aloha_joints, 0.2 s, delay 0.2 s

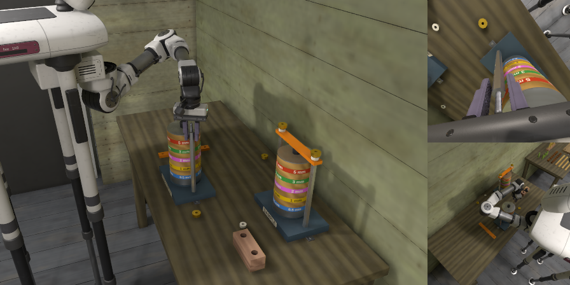R joints -25 108 79 134 69 85 20, 471 -238 1025, 0 0 -100, -76 64 0, 26. Torso joints 665. Base. Camera -88 -1309 1673, 45 75 -49, 85 -52 0
[-0.435, 1.886, 1.370, 2.334, 1.207, 1.492, 0.355, 0.24, 0.665, 0.000, 0.000, 0.000]

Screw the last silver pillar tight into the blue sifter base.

[-0.437, 1.891, 1.369, 2.334, 1.204, 1.486, -0.552, 0.24, 0.665, 0.000, 0.000, 0.000]
